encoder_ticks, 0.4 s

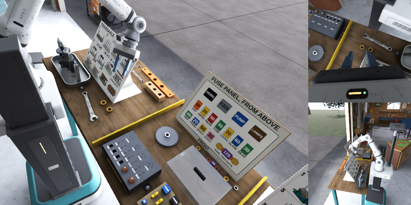R joints 101 27 104 -24 76 -33, -110 -402 223, -31 48 -82, 83 55 1, 39. Torso joints 578. Base. Camera -777 -122 774, 56 -43 -71, -49 -86 13
3201,2360,3235,1776,2913,1669,39,578,0,0,2048

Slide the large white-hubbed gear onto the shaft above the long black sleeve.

3297,2477,3108,1678,2845,1527,39,578,0,0,2048
